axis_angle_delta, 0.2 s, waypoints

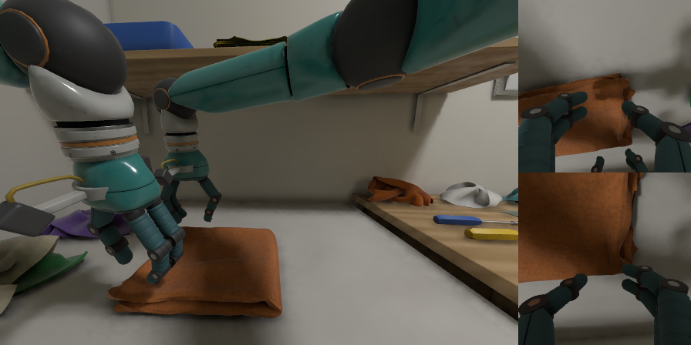R 554 146 828, 18 0 -98, 7 100 1, 46, tips 0 -32 145, 12 31 146, -12 31 147. L 401 158 827, 22 0 -98, 27 96 6, 46, tips 0 32 145, 12 -31 146, -12 -31 147. Base. Head 0 9. Camera 190 0 978, 99 0 -15, 0 -100 0

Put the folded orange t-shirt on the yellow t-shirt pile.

right position: 0.0 -0.2 -1.6; rotation: 0.00 1.00 0.00 1.0; thumb: 0.0 0.0 0.0; index: 0.0 0.0 0.0; middle: 0.0 0.0 0.0
left position: 0.2 -0.2 -1.6; rotation: 0.00 -0.89 0.45 1.1; gripper: 4.6; thumb: 0.0 0.0 0.0; index: 0.0 0.0 0.0; middle: 0.0 0.0 -0.1
